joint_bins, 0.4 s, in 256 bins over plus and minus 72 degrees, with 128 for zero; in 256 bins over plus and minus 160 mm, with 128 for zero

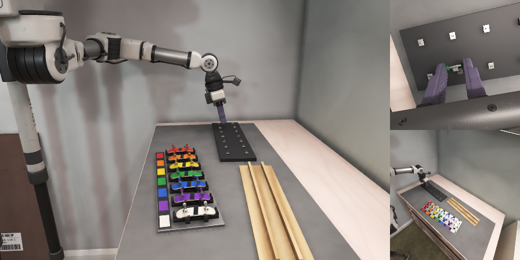R joints -77 94 101 88 87 66 -4, 762 309 58, 24 -2 -97, -11 -99 -1, 24. Torso joints 606. Base. Camera 500 -749 375, 13 94 -31, 99 -15 -2

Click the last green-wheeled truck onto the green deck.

104 113 127 149 151 88 125 1 129 128 128 128
